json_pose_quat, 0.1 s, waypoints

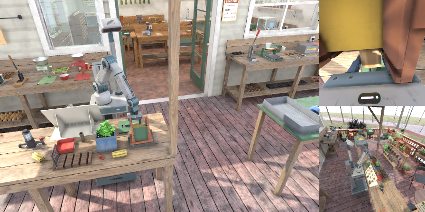R 458 265 71, 2 -1 -100, 0 -100 1, 62. Base. Camera 1790 225 1034, -85 16 -51, 20 98 -3
{"arm": {"position": [0.458, 0.265, 0.071], "rotation": [0.005, 1.000, 0.002, 0.008], "gripper": 0.062}, "base": [0.000, 0.000, 0.000]}

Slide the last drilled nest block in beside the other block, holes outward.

{"arm": {"position": [0.457, 0.264, 0.072], "rotation": [0.002, 1.000, 0.002, 0.007]}, "base": [0.000, 0.000, 0.001]}
